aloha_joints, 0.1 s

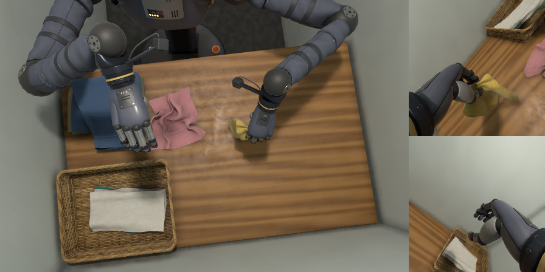R joints 99 16 -50 105 46 -99 53, 537 7 482, 48 14 -87, 83 25 50, 40, tips 15 19 124, 21 74 126, 4 74 126, -12 75 122, -27 76 109. L joints 69 75 -55 125 71 -74 37, 484 288 205, 2 0 -100, -97 22 -2, 7, tips 19 -40 122, 20 -63 126, 4 -61 125, -12 -57 122, -28 -59 109. Torso joints 643. Base. Camera 604 134 1169, -10 0 -100, -2 100 0
[1.199, 1.301, -0.960, 2.180, 1.243, -1.290, 0.637, 0.07, 0.019, -0.040, 0.122, 0.020, -0.063, 0.126, 0.004, -0.061, 0.125, -0.012, -0.057, 0.122, -0.028, -0.059, 0.109, 1.727, 0.287, -0.875, 1.833, 0.808, -1.720, 0.925, 0.41, 0.015, 0.019, 0.124, 0.021, 0.074, 0.126, 0.004, 0.074, 0.126, -0.012, 0.075, 0.122, -0.027, 0.076, 0.109, 0.643, 0.000, 0.000, 0.000]

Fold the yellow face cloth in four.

[1.212, 1.226, -1.011, 2.096, 1.200, -1.277, 0.622, 0.00, 0.016, -0.051, 0.118, 0.021, -0.054, 0.123, 0.004, -0.058, 0.124, -0.012, -0.058, 0.122, -0.027, -0.058, 0.109, 1.728, 0.287, -0.874, 1.833, 0.809, -1.721, 0.924, 0.41, 0.015, 0.019, 0.125, 0.021, 0.074, 0.126, 0.004, 0.075, 0.126, -0.012, 0.075, 0.122, -0.027, 0.076, 0.109, 0.642, 0.000, 0.000, 0.000]
